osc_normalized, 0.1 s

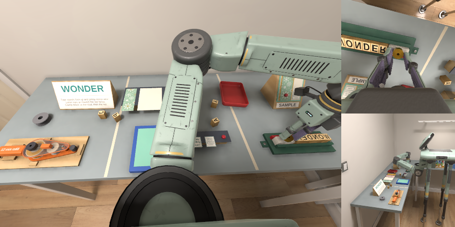R 433 -413 65, 0 0 -100, -19 98 0, 27. Base. Head -3 52. Camera 231 -4 460, 62 -3 -79, -5 -100 0

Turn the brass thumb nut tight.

[-0.004, -0.007, 0.000, -0.001, 0.002, -0.353, 0.64, 0.000, 0.000, 0.000, 0.000, 0.000]
